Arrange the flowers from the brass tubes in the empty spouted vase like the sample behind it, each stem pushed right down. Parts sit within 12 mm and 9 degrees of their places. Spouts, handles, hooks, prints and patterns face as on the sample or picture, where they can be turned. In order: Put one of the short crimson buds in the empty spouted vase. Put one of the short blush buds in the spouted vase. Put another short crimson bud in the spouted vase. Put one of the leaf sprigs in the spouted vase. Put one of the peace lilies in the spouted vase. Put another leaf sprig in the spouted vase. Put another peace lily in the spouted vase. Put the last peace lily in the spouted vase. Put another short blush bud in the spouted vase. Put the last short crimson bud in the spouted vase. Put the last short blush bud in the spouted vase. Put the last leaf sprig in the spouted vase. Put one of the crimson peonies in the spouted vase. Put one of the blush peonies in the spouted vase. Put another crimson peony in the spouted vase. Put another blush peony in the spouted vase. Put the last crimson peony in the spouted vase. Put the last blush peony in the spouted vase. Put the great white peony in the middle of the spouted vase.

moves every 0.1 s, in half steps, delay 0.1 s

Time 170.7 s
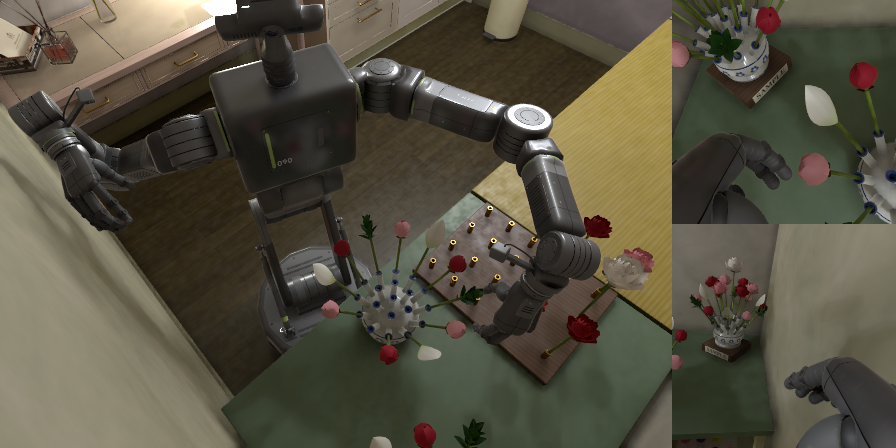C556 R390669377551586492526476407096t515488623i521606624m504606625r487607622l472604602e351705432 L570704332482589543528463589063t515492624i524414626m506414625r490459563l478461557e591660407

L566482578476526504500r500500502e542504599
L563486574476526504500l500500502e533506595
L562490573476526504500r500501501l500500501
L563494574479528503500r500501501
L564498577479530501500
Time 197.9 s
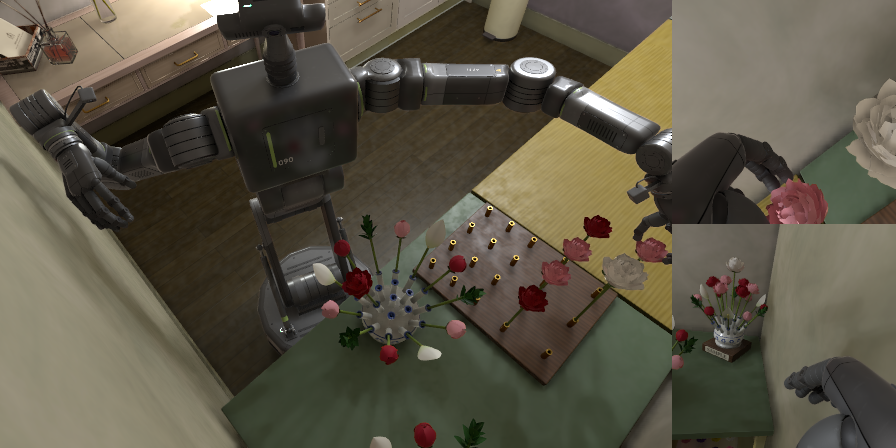C556 R390668378551586491526475407096t515488623i521606624m504606625r487607622l472604602e351705432 L663696362500600499438501578052t515486624i524419626m506419625r490458557l478458551e604659444

L480384495504506500500
L470386492504510500500
L462392492504512500500t500485498i500509499m500508499r499499499
L451396491505514498500
L438402489507514499500
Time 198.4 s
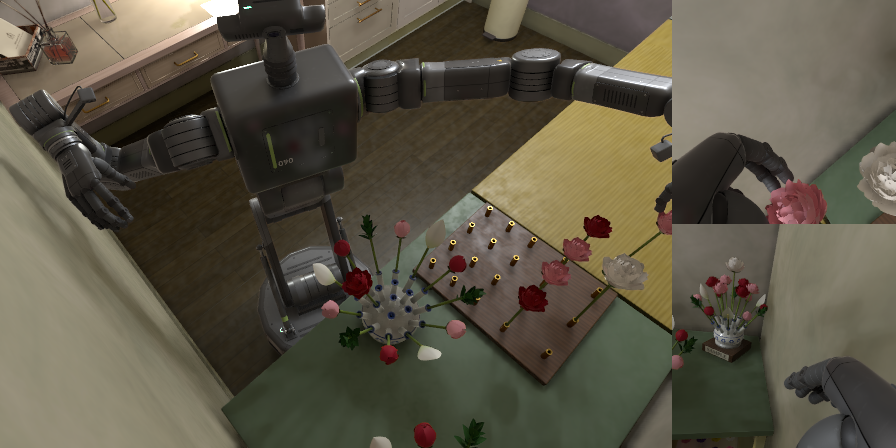C556 R390668378551586491526475407096t515488623i521606624m504606625r487607622l472604602e351705432 L656671361500600502444499583050t515485624i524420626m506420625r490457556l478458551e602651441

L425412485507516499500e491458491
L414422484506516501500
L407434480506518501500
L399446478508518502500
L395456477508516502500
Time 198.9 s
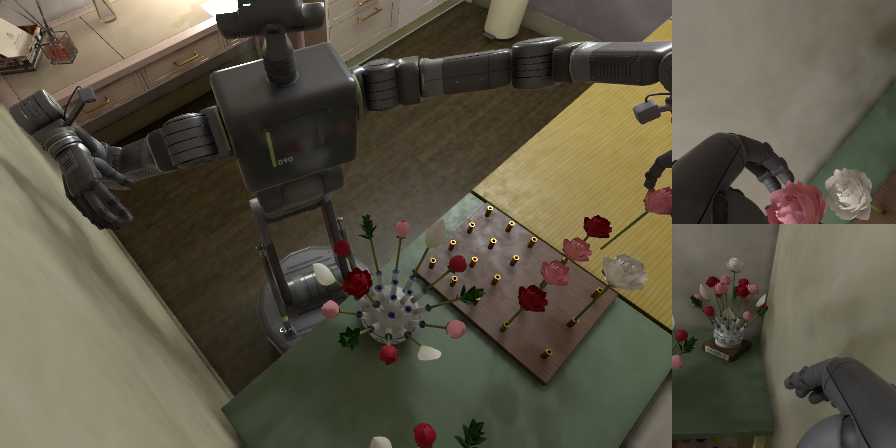C556 R390669378551586491526475407096t515488623i521606624m504606625r487607622l472604602e352705432 L635651358502600507456495590048t515484624i524421625m507421625r489457556l478458551e600641438

L391466477508516502500t501485498i499508499m499508498
L390478474508516502500e490482484
L386486472508518502500e489482481
L387494470506518501500e489484477
L388502469508516502500e488488470
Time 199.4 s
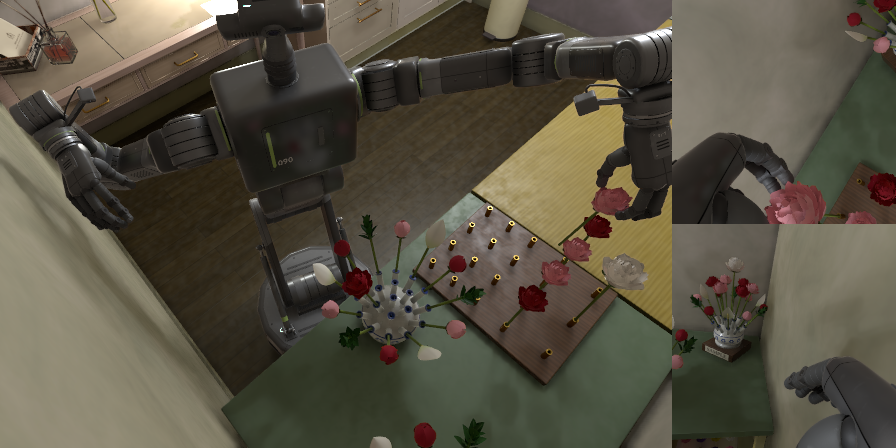C556 R390669378551586491526475407096t515488623i521606624m504606625r487607622l472604602e351705432 L607644353503599513470488595047t515484624i523422625m506422625r489457556l478458551e598637434

L390508465507516504500e487490464
L391514463507516504500e485490459
L391520463507516504500e483490458
L394524462507516504500
L397528460507516504500
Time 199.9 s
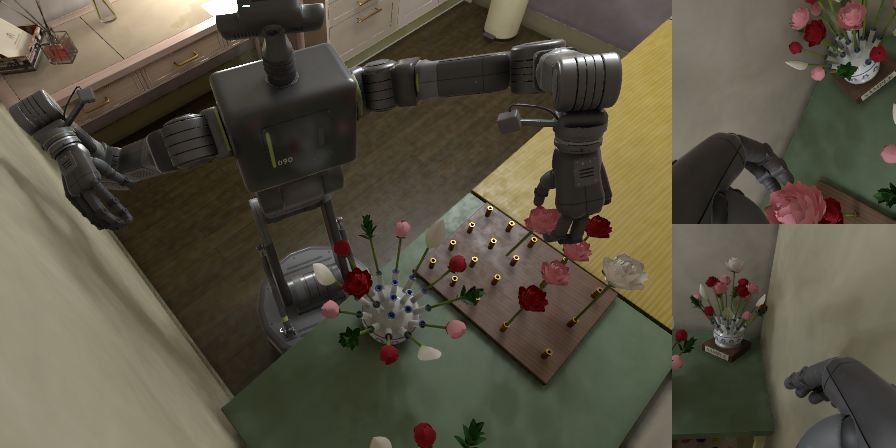C556 R390669378551586491526475407096t515488623i521606624m504606625r487607622l472604602e351705432 L578647345504598519484482597046t515483624i523422625m506422625r489457556l478458551e595634425

L398530458507516504500
L398536458507516504500
L401538457505516503500e468500444
L403544458507516504500e464502442
L404546459507516504500e462504443
